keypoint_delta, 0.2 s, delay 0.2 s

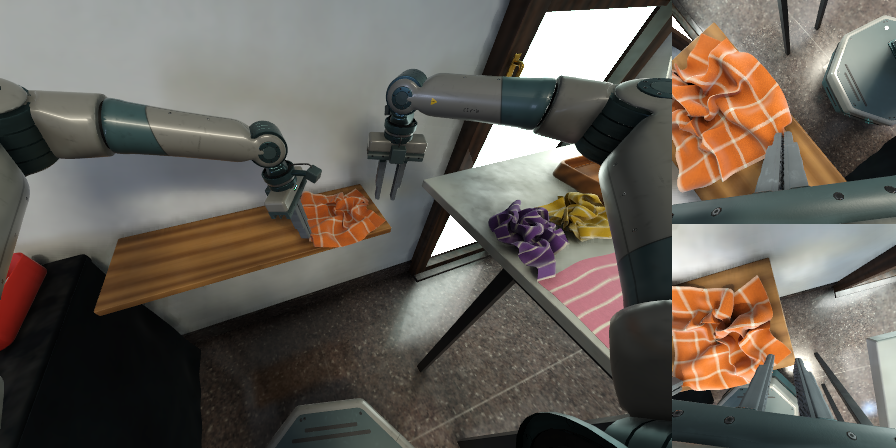R 136 423 523, -3 100 0, 100 2 -5, 30. L -82 480 433, 20 98 1, -19 5 -98, 2. Base. Head -6 46. Camera 521, 0 72 69, 100 0 0

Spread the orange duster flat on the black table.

R499531501499500498500501505 L500500500499500496501499505
